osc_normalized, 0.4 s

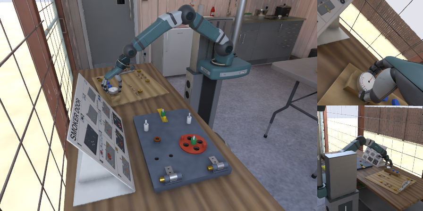R 72 -709 70, 0 0 -100, -1 -100 0, 50, tips 15 14 124, 24 79 125, 6 80 125. Base. Camera 1078 -796 581, -80 29 -53, 33 94 1

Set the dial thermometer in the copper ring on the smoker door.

[0.007, 0.002, 0.168, 0.000, 0.000, 0.000, 0.26, 0.000, 0.000, 0.000, 0.000, 0.000, 0.000, 0.000, 0.000, 0.000, 0.000, 0.000, 0.000]
